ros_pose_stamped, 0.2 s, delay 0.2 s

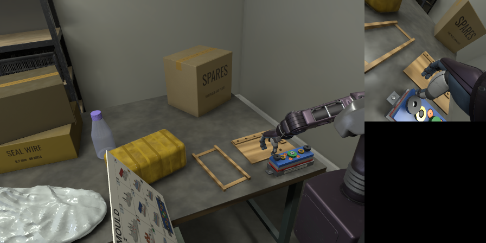R 501 -59 75, 0 0 -100, 96 28 0, 34, tips 13 16 105, 19 63 105, 6 64 106, -8 34 55, -18 32 50. Base. Camera -256 405 741, 84 -14 -52, -20 -98 -7
pose: {position: {x: 0.5006, y: -0.0590, z: 0.0749}, orientation: {x: -0.600, y: -0.800, z: 0.001, w: 0.001}}
gripper: {position: 0.0342}
thumb: {thumb_x: 0.0129, thumb_y: 0.0164, thumb_z: 0.1049}
index: {index_x: 0.0194, index_y: 0.0628, index_z: 0.1054}
middle: {middle_x: 0.0057, middle_y: 0.0635, middle_z: 0.1057}
ring: {ring_x: -0.0084, ring_y: 0.0341, ring_z: 0.0553}
little: {little_x: -0.0182, little_y: 0.0325, little_z: 0.0500}
base: {forward: 0.0000, left: 0.0000, turn_left: 0.000}

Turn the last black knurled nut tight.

pose: {position: {x: 0.4708, y: -0.0732, z: 0.0754}, orientation: {x: -0.587, y: -0.810, z: -0.003, w: 0.000}}
gripper: {position: 0.0344}
thumb: {thumb_x: 0.0127, thumb_y: 0.0153, thumb_z: 0.1047}
index: {index_x: 0.0194, index_y: 0.0633, index_z: 0.1055}
middle: {middle_x: 0.0056, middle_y: 0.0633, middle_z: 0.1057}
ring: {ring_x: -0.0084, ring_y: 0.0341, ring_z: 0.0554}
little: {little_x: -0.0180, little_y: 0.0325, little_z: 0.0501}
base: {forward: 0.0001, left: 0.0000, turn_left: 0.000}
